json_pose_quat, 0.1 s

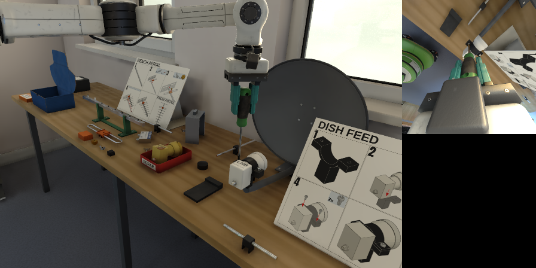R 804 -428 292, -1 0 -100, 73 -68 0, 33. Base. Camera 169 -772 526, 74 55 -39, 61 -79 2
{"arm": {"position": [0.804, -0.428, 0.292], "rotation": [0.000, -0.918, -0.397, 0.003], "gripper": 0.033}, "base": [0.000, 0.000, 0.000]}

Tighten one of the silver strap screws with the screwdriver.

{"arm": {"position": [0.804, -0.427, 0.290], "rotation": [0.001, -0.983, -0.185, 0.003], "gripper": 0.000}}
